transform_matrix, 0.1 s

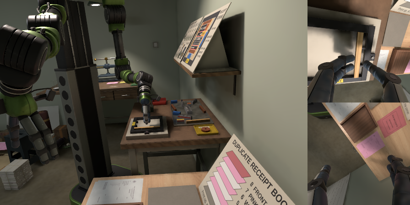R 529 -682 253, 0 0 -100, 100 0 0, 126, tips 0 -75 146, 12 74 147, -12 74 147. L 455 -69 77, 10 -17 -98, 49 -85 19, 19, tips 0 18 145, 12 -17 147, -12 -18 147. Base. Camera 1013 -891 473, -50 82 -29, 86 50 -7
right matrix: 0.000 1.000 -0.002 0.529 1.000 0.000 0.001 -0.682 0.001 -0.002 -1.000 0.253; gripper: 0.126; thumb: 0.000 -0.075 0.146; index: 0.012 0.074 0.147; middle: -0.012 0.074 0.147
left matrix: 0.867 0.490 0.095 0.455 0.499 -0.850 -0.170 -0.069 -0.002 0.194 -0.981 0.077; gripper: 0.019; thumb: 0.000 0.018 0.145; index: 0.012 -0.017 0.147; middle: -0.012 -0.018 0.147
base: 0.000 0.000 0.000

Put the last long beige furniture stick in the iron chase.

right matrix: 0.000 1.000 -0.003 0.529 1.000 0.000 0.002 -0.682 0.002 -0.003 -1.000 0.253
left matrix: 0.858 0.504 0.099 0.463 0.514 -0.840 -0.175 -0.059 -0.005 0.201 -0.980 0.092; gripper: 0.026; thumb: 0.000 0.022 0.145; index: 0.012 -0.021 0.147; middle: -0.012 -0.022 0.147
